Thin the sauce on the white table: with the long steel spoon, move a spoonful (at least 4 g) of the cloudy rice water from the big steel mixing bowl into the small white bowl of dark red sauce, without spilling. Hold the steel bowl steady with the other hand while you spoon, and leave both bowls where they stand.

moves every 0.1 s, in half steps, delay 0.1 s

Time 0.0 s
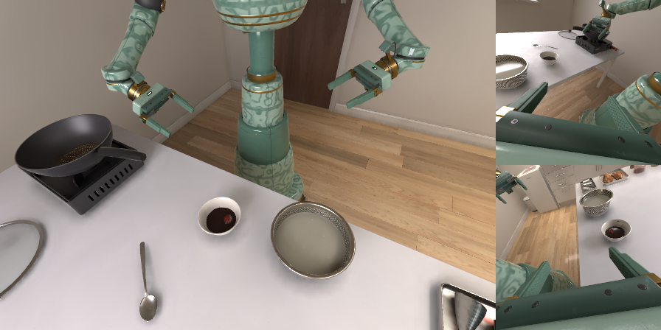C545 R444596394577556468457507410110e420531473 L564589409411542481480502598110e596532481

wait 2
R506502494496496503500
R515506486492490509500
R524510477488484514500e501502478
R530512467480478519500e497500469
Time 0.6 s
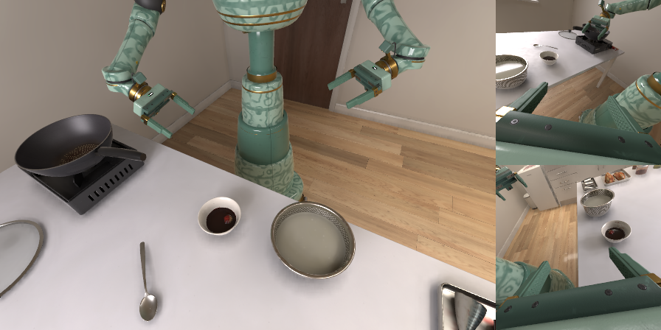C545 R446597393576557469460503408110e421531471 L564589409411542481480502598110e596532481

R535514458475470525500e500502459
R539516451468464532500e502502451
R542514441462458538500e504498445
R540510433456452542500e503494437
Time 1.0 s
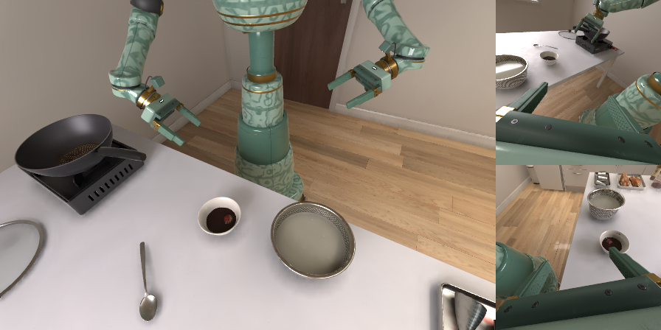C545 R454601384571565474483479404110e421531462 L564589409411542481480502598110e596532481

R538506425448444547500e503492433
R533500413442438554500e504488429
R529490404434432559500e504482424
R523476394427424564500e502474423
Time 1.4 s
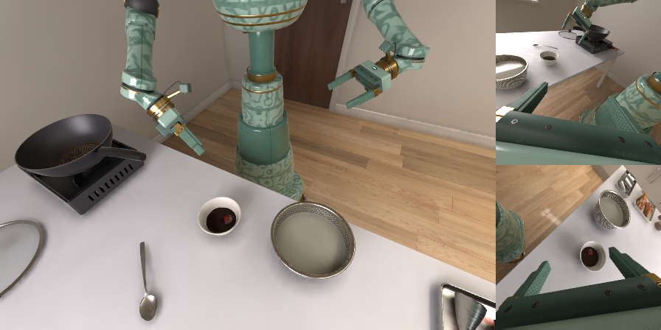C545 R462602366556578473536447423110e422530447 L564589409411542481480502598110e596532481

R520462387424418570500e500468422
R515448384422414573500e499462424
R513434383419410578500e500456427
R512420385417408582500e498450430
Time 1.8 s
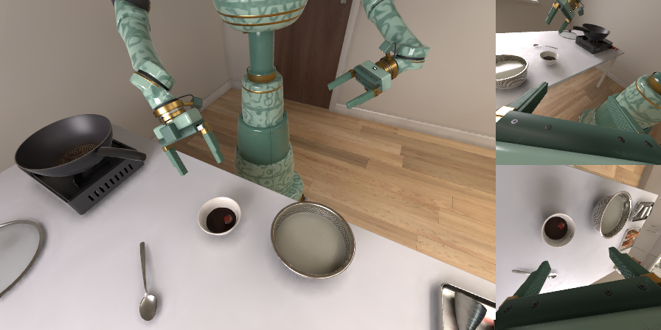C545 R467596345537582457587453486110e423523429 L564589409411542481480502598110e596532481

R512412394418406585500e493448434
R514406407420406588500e492444441
R512408422423408592500e491440447
R509412436426408594500e488438452
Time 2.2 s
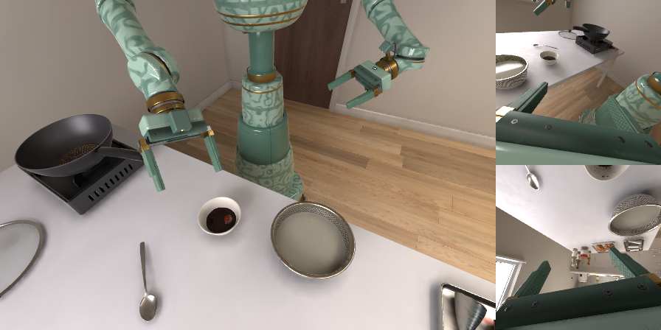C545 R470576318530564429567539564110e422511414 L564589409411542481480502598110e596532481

R501422453432412592500e486438460
R494434467437416591500
R484448480444420590500
R471462490452426585500
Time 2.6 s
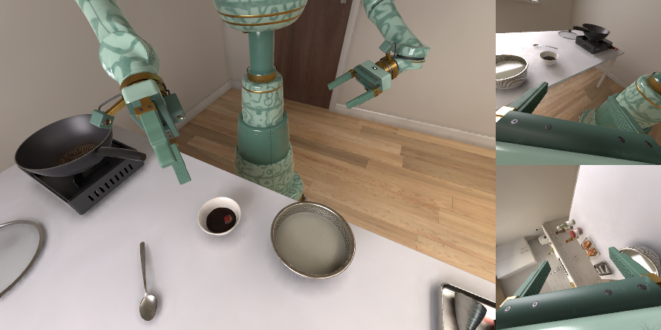C545 R471558306541549423474587542110e419497405 L564589409411542481480502598110e596531481

R460474498459432580500
R451484502467438575500
R443488507473442568500
R440492510480450560500
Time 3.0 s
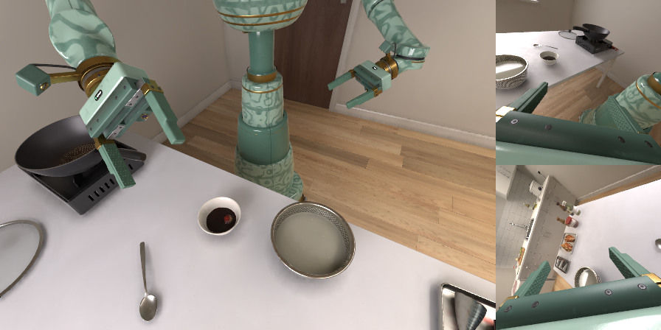C545 R463552305548554431417554485110e415485401 L564589409411542481480502598110e596531481

R440496510484458553500e488462493
R444496510489464544500
R451496509494472536500
R464498507496480528500
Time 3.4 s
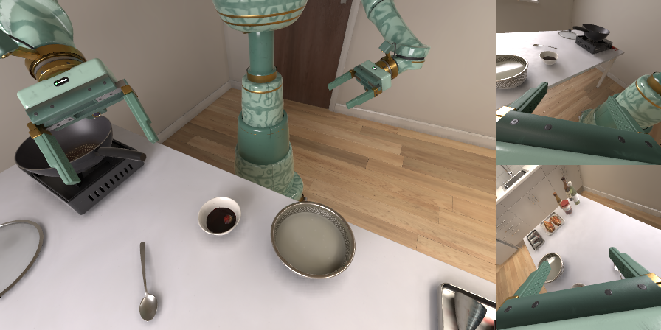C545 R451551307546564439413518453110e412477400 L564589409411542481480502598110e596532481

R475500504496486519500
R486500504
R496500503501498503500
R500498500
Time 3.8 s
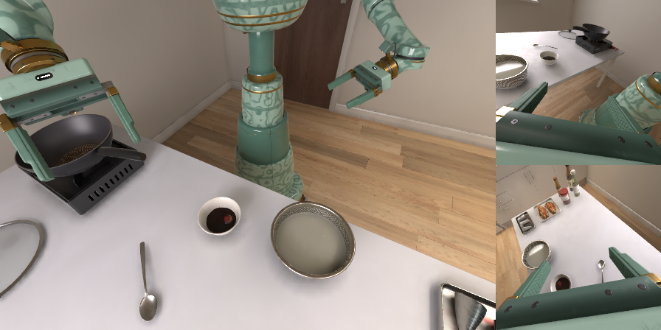C545 R443551309542570443419500441110e411474401 L564589409411542481480502598110e596532481

hold
hold
hold
L499498502
hold
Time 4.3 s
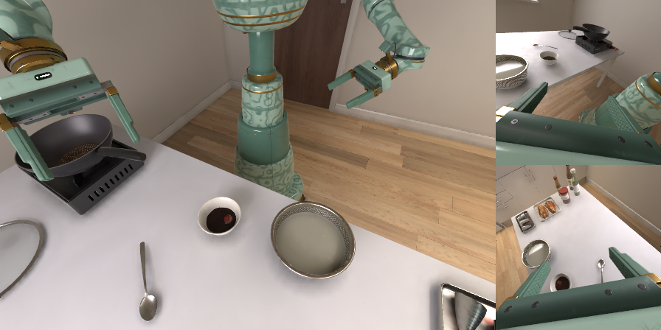C545 R443551309542571443420500440110e411474400 L564589409411542481480502598110e596532481

Re498498499 Le503506504
hold
Re495500502 L500498500e505514507
Re493500501 Le506518510
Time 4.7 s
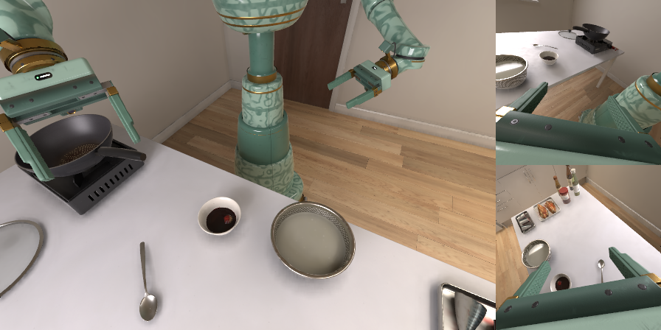C545 R443551309542571443420500440110e411474400 L564589409411542481480502598110e596533482

R499498502e493502501 Le506518510
Re493500501 Le507516508
Re495502502 Le508520511
Re493504501 Le508522511
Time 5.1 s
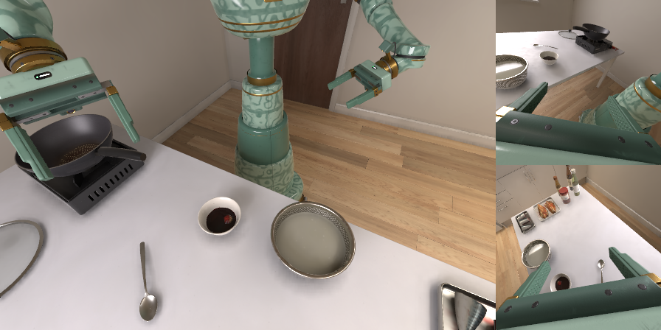C545 R443551309542571443420500440110e409474400 L564589409411542481480502598110e598536484

R502498501e493504501 Le508524511
Re493504501 Le510524510
Re493504501 Le512526511
Re494504503 L500498500e512528511
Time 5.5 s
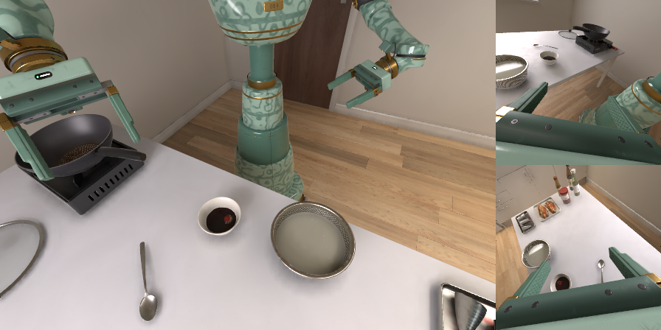C545 R443551309542571443420500440110e408475401 L564589409411542481480502598110e599542486

R500498500e494506503 Le512530511
Re494506503 Le513530510
R500496500e494508503 Le513530510
Re494508503 Le514532508
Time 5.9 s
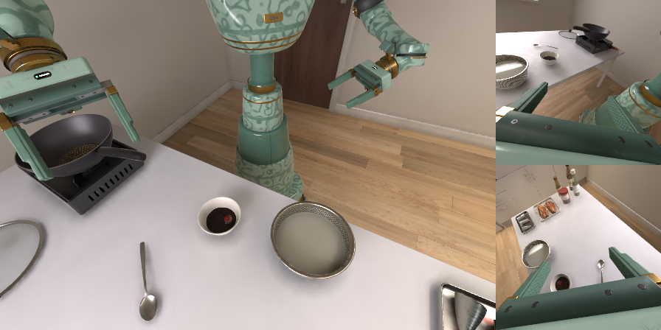C545 R443551309542571443420500440110e406476401 L564589409411542481480502598110e602548489

Re494508503 Le516532509
Re495510504 Le517532507
Re494512506 Le515532506
R500498500e494512506 L500498500e516532504
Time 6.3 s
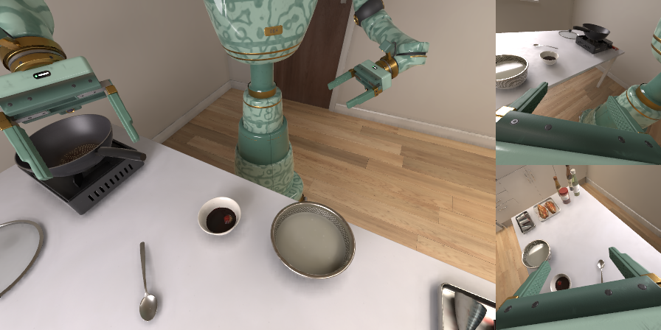C545 R443551309542571443420500440110e405478402 L564589409411542481480502598110e606555491

Re495512504 Le517532503
Re497512505 Le517532503
R500498500e496514507 Le517532503
Re493518508 Le518532501
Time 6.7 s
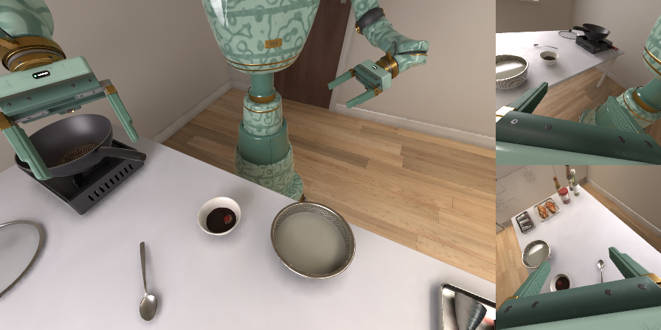C545 R443551309542571443420500440110e404481403 L564589409411542481480502598110e609562492

Re491522508 L500498500e519530499
Re491524508 Le517530498
Re491524508 Le517530498
Re492526507 Le517530498
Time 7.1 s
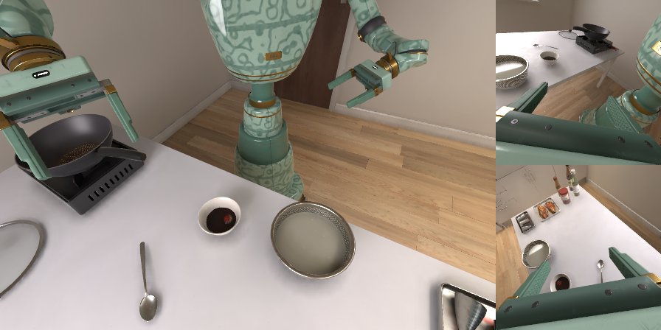C545 R443551309542571443420500440110e402486405 L564589409411542481480502598110e613569492

Re492526507 Le516530495
Re492526507 Le516530495
Re493526508 Le517528494
Re494526506 Le519528495
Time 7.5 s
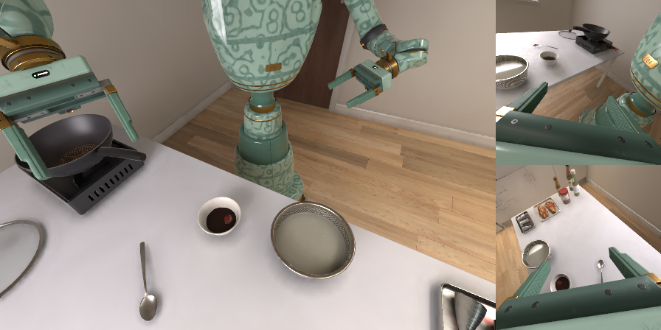C545 R443551309542571443420500440110e400492406 L564589409411542481480502598110e617576491

Re494528506 Le518528492
Re494528506 Le518528492
Re494528506 Le519528490
Re495530504 Le519528490
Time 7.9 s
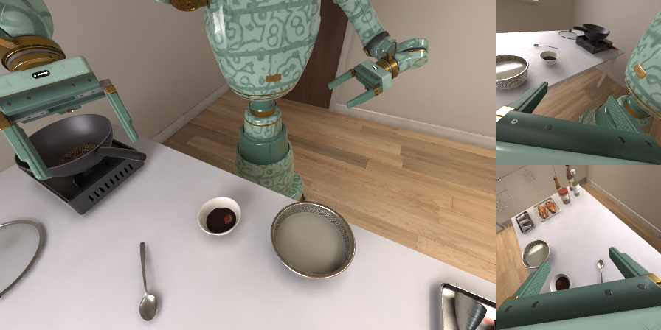C545 R443551309542571443420500440110e399498408 L564589409411542481480502598110e621582490

Re495530504 L500500500e519528490
Re495530504 Le519526487
R499500502e496530503 Le519526487
Re498528503 Le519526487
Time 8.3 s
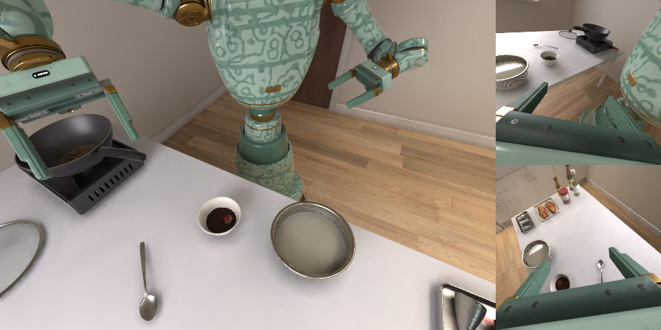C545 R443551309542571443420500440110e398505408 L564589409411542481480502598110e626588487

R500500500e499528502 Le519526487
Re500530500 Le517526487
Re500530500 Le518524485
Re500528500 Le518524485
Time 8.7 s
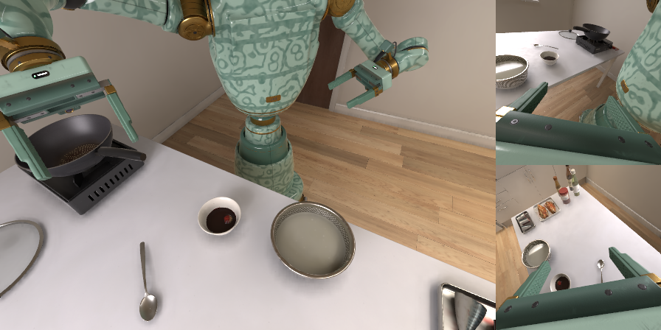C545 R443551309542571443420500440110e398511409 L564589409411542481480502598110e630594484

Re500528500 Le518524485
Re500524500 Le515520486
Re501520498 L500500500e514516487
Re501520498 Le513514489
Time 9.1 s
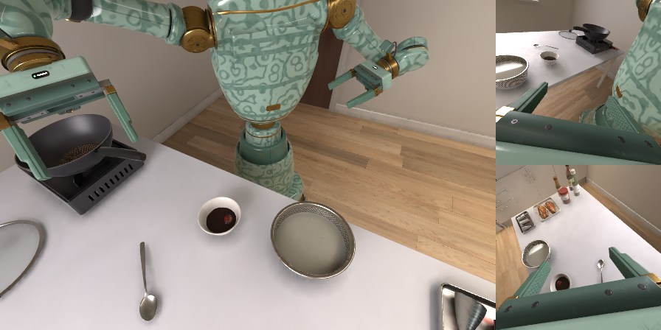C545 R443551309542571443420500440110e398517409 L564589409411542481480502598110e634598481

Re501518498 L500500500e510516490
Re501516498 Le510514490
R500502500e501516498 Le509512492
Re501514498 Le508510493
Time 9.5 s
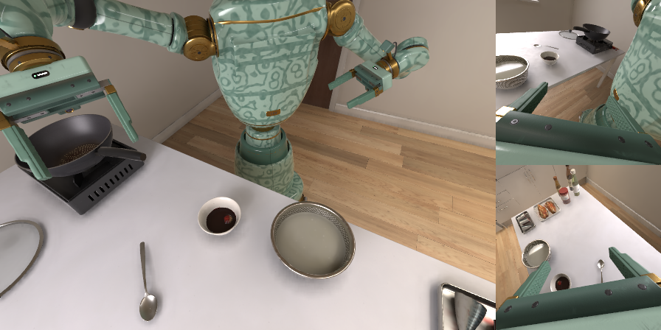C545 R443551309542571444420500440110e398521408 L564589409411542481480502598110e637601478

R499500502500502500500e501512498 Le507510492
Re500510500 Le506510494
hold
R500502500e501506498 Le505506496
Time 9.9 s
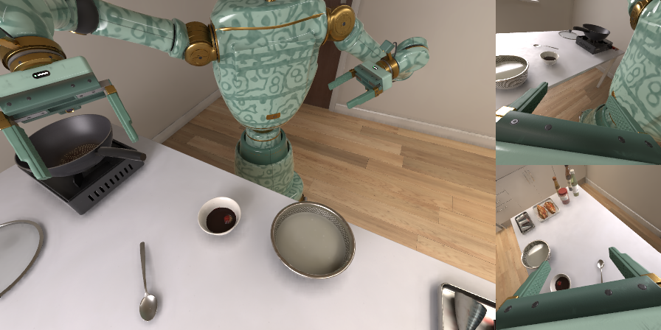C545 R443551309542571443419500441110e398524408 L564589409411542481480502598110e638603476

Re501508498
L500502500
hold
hold
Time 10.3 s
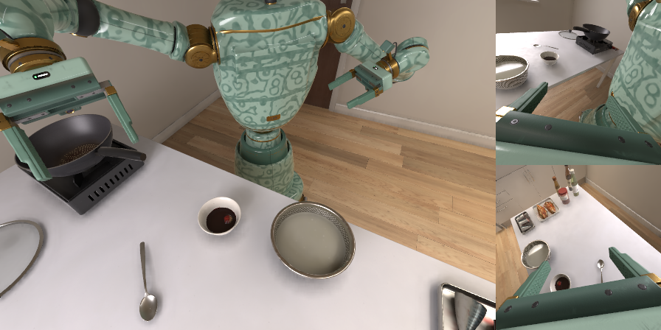C545 R443551309542571443419500441110e399525408 L564589409411542481480502598110e639604476

hold
L500500500
hold
R499502502 L500500500
R494524499501500503500e493518496 L490508481e505494482
R488554498503504504486e485536494 L476518457499498497486e507488458
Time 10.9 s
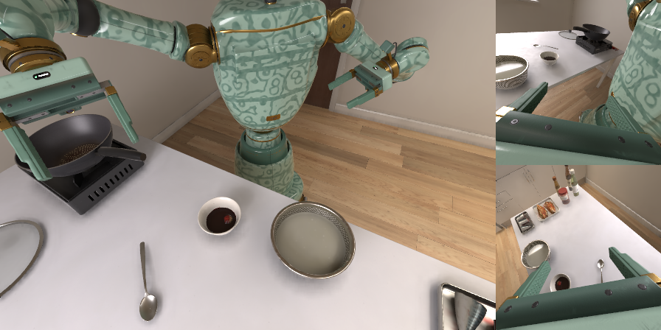C545 R443551309542571443419500441110e399525408 L564589409411542481480502598110e639604476

R481580494504506505500e479552493 L467528433498498495500e501490436
R477594492504506505487e478560490 L460532420499498493488e483504419
R476600493504508505500e481560494 L458534416499496493500
R475604495503508506488e484560491 L455534413498496492489
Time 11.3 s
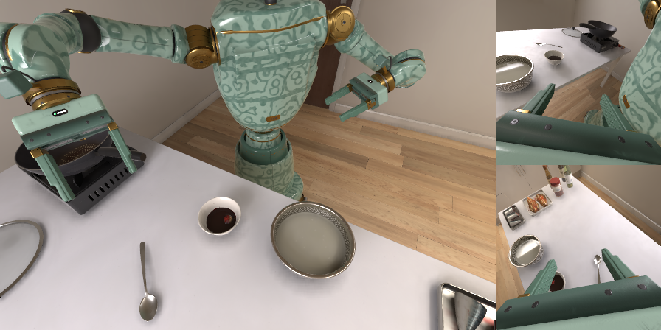C545 R439568307537574444417499444084e395536406 L558595395413545481480503598085e638603462

R476602493505508507500e490552494 L455530413498496492500
R476602493505508507489e494546490 L455528413498496492488
R478600494504506505500e496546491 L456526411499496493500e472508457
R475600495504508505488e500536491 L454524410499496493489e440502427
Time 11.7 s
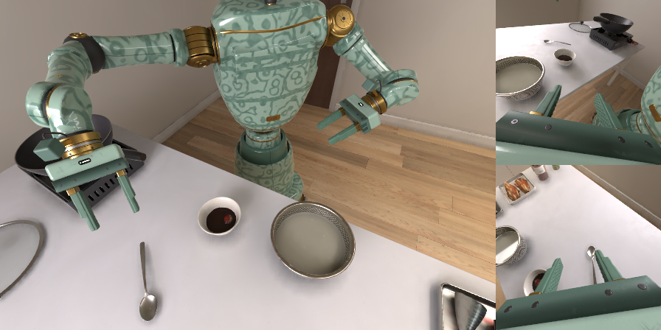C545 R434591306529578444414496449061e393548404 L548602376416549479479505598062e627607443

R475600495503508506500 L453526412498496492500
R476604493505508507495 L453532412498496492495
R476600493505508507500 L458538416498496492500
R475596495503508506500 L462542421497496494500
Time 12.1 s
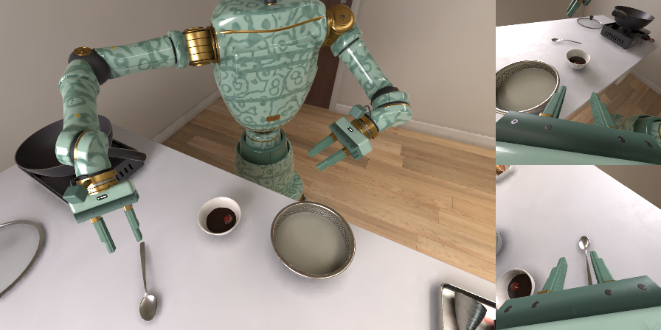C545 R429611304523580445412494454044e394554401 L539607358418553477477506597046e613607428

R479586497503506504500 L467540433498496495500
R485568498503504504500 L474534449498496495500
R491538500503504504500 L484520468
R497510501
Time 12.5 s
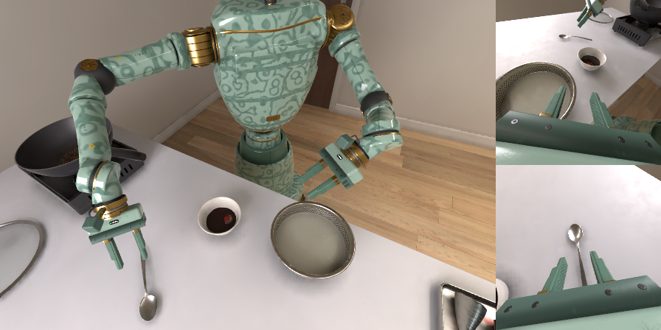C545 R424633303517583447410492458044e397559396 L530617341421557476476508597046e601605419

L500500500
hold
hold
hold
